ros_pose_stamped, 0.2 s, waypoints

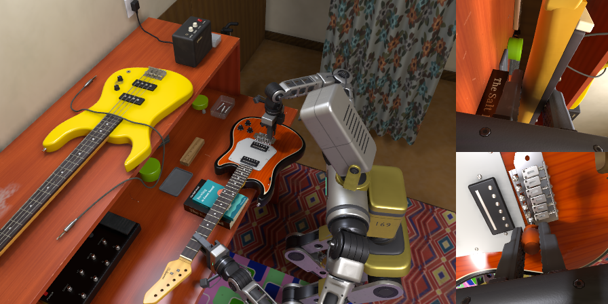R 311 -365 104, 2 5 -100, -38 -92 -6, 17. L 518 145 85, 78 -63 -1, -3 -5 100, 22. Base. Camera 263 916 1368, 12 -67 -73, -99 -15 -3
right_pose: {position: {x: 0.3109, y: -0.3652, z: 0.1044}, orientation: {x: -0.981, y: 0.194, z: -0.003, w: 0.028}}
right_gripper: {position: 0.0172}
left_pose: {position: {x: 0.5180, y: 0.1447, z: 0.0854}, orientation: {x: 0.650, y: 0.288, z: 0.322, w: 0.625}}
left_gripper: {position: 0.0221}
base: {forward: 0.0000, left: 0.0000, turn_left: 0.000}

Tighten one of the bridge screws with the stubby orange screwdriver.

right_pose: {position: {x: 0.3117, y: -0.3658, z: 0.1024}, orientation: {x: -0.997, y: -0.067, z: -0.009, w: 0.026}}
right_gripper: {position: 0.0004}
left_pose: {position: {x: 0.5183, y: 0.1455, z: 0.0816}, orientation: {x: 0.650, y: 0.290, z: 0.320, w: 0.625}}
left_gripper: {position: 0.0000}
base: {forward: -0.0002, left: 0.0000, turn_left: 0.000}
